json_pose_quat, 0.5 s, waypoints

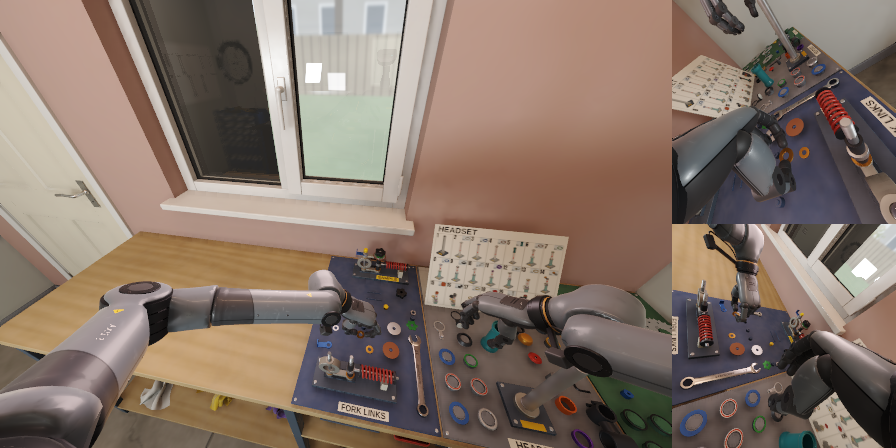R 459 -272 231, 0 1 -100, 76 65 1, 39, tips 17 19 124, 26 74 125, 6 75 125, -15 74 121. L 497 -7 80, 0 0 -100, -19 98 0, 9, tips 17 -28 108, 25 -62 109, 6 -45 63, -13 -42 57. Base. Camera 137 13 729, 81 12 -58, 15 -99 0
{"right": {"position": [0.459, -0.272, 0.231], "rotation": [0.001, 0.417, 0.909, 0.003], "gripper": 0.039, "thumb": [0.017, 0.019, 0.124], "index": [0.026, 0.074, 0.125], "middle": [0.006, 0.075, 0.125], "ring": [-0.015, 0.074, 0.121]}, "left": {"position": [0.497, -0.007, 0.080], "rotation": [0.001, -0.098, 0.995, -0.001], "gripper": 0.009, "thumb": [0.017, -0.028, 0.108], "index": [0.025, -0.062, 0.109], "middle": [0.006, -0.045, 0.063], "ring": [-0.013, -0.042, 0.057]}, "base": [0.000, 0.000, 0.000]}

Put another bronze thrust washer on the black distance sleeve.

{"right": {"position": [0.459, -0.273, 0.231], "index": [0.027, 0.075, 0.125], "middle": [0.006, 0.074, 0.125]}, "left": {"position": [0.423, 0.010, 0.143], "rotation": [-0.001, -0.189, 0.982, -0.002], "gripper": 0.000, "thumb": [0.018, -0.035, 0.105], "index": [0.025, -0.056, 0.106], "ring": [-0.013, -0.041, 0.057]}}
